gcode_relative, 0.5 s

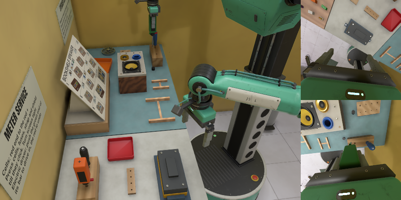R 249 -590 294, 1 0 -100, -31 -95 -1, 42. L 549 290 334, 0 0 -100, 0 -100 0, 110. Base. Camera 938 737 963, -34 -68 -65, -89 46 -1

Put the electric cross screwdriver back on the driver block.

T1 G91 G1 X-31.3 Y-11.8 Z-53.4 A-0.1 B0.0 C-3.3 S31.8
T2 G91 G1 X0.5 Y-0.5 Z-0.1
